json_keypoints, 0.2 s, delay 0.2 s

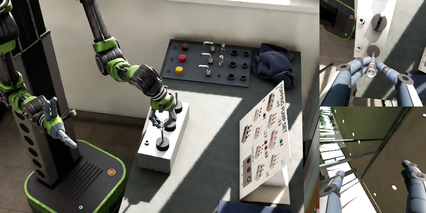R 490 -375 532, 68 -24 69, -65 24 72, 126, tips 0 -75 146, 12 74 147, -12 74 147. L 598 3 241, -3 -2 -100, 93 37 -4, 9, tips 0 15 145, 12 -11 147, -12 -11 147. Base. Camera 1275 -983 1551, -40 58 -71, 84 55 -3
{"right": {"points": [409.2, -346.0, 449.0, 538.1, -392.5, 479.8, 442.9, -357.7, 584.9], "thumb": [0.0, -74.9, 145.6], "index": [11.5, 73.7, 146.7], "middle": [-11.5, 73.7, 146.7]}, "left": {"points": [602.0, 5.3, 361.1, 611.4, 8.2, 240.6, 584.9, -2.4, 241.7], "thumb": [0.0, 14.6, 145.0], "index": [11.5, -10.9, 146.6], "middle": [-11.5, -11.0, 146.9]}, "base": [0.0, 0.0, 0.000]}

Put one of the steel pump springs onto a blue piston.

{"right": {"points": [409.1, -346.1, 449.0, 538.1, -392.6, 479.7, 442.9, -357.8, 584.8], "thumb": [0.0, -74.8, 145.6], "index": [11.5, 73.6, 146.8], "middle": [-11.5, 73.6, 146.8]}, "left": {"points": [601.5, 5.1, 356.7, 607.1, 6.4, 236.4, 588.6, -1.1, 237.1], "thumb": [0.0, 7.9, 142.6], "index": [11.5, -5.2, 144.6], "middle": [-11.5, -5.6, 144.9]}}
